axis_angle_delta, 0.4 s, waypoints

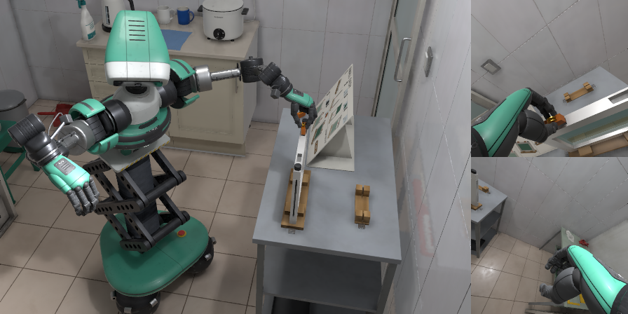R 530 -522 1215, 0 0 -100, 97 25 0, 30, tips 15 25 125, 21 69 125, 4 69 126, -13 70 121, -27 72 109. L 625 299 1070, 14 2 -99, -79 -60 -12, 9, tips 15 -34 124, 24 -57 126, 6 -59 125, -10 -43 56, -22 -42 51. Base. Camera 1409 -936 2049, -53 59 -61, 75 66 -1

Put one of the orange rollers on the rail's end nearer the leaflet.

right position: 0.0 0.0 0.0; gripper: 3.0; thumb: 0.0 0.0 0.0; index: 0.0 0.0 0.1; middle: 0.0 0.0 0.0; ring: 0.0 0.0 0.0; little: 0.0 0.0 0.0
left position: -0.1 0.1 -0.4; rotation: -0.57 -0.80 -0.19 2.6; gripper: 0.0; thumb: 0.2 -1.8 -0.6; index: -0.2 1.1 -0.4; middle: 0.0 0.7 -0.3; ring: 0.0 0.1 0.0; little: 0.0 0.0 0.0
base: 0.0 0.0 0.0
